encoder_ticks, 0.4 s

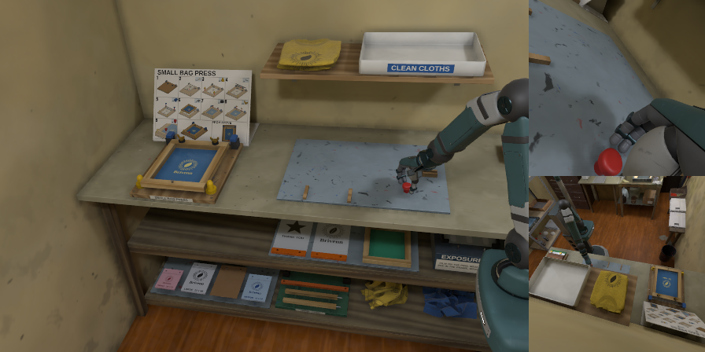R joints 60 17 127 -3 0, 322 -421 37, 2 -4 -100, 50 -86 5, 44, tips 15 17 124, 21 76 125, 4 76 125. Torso joints 505. Base. Camera 427 925 1004, 22 -79 -57, -97 -22 -7
2729,2236,3494,2010,2046,44,15,17,124,21,76,125,4,76,125,505,0,0,2048

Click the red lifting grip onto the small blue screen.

2728,2236,3494,2011,2046,29,15,24,124,21,68,125,4,67,125,505,0,0,2048
